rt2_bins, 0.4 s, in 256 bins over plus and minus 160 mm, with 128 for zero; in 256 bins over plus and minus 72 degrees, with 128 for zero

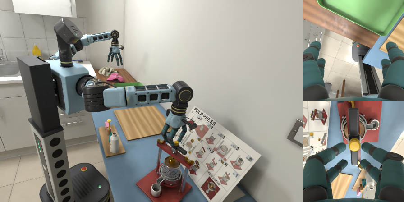R 167 -670 1050, 0 0 -100, -99 13 0, 26, tips 19 -20 131, 19 22 130, -19 21 131, -19 -20 131. L 536 198 1132, 0 0 -100, 0 -100 0, 112, tips 19 66 131, 19 -66 131, -19 -66 131, -19 66 131. Base. Camera -354 -947 1508, 70 56 -45, 66 -75 10

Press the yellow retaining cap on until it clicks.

0 128 128 136 128 128 128 199 128 128 128 128 128 129 128 128 128 128 128 128 128 128 128 128 128 128 0 128 128 128 128 128 128 128 128 128 128 128 128 128 128 128
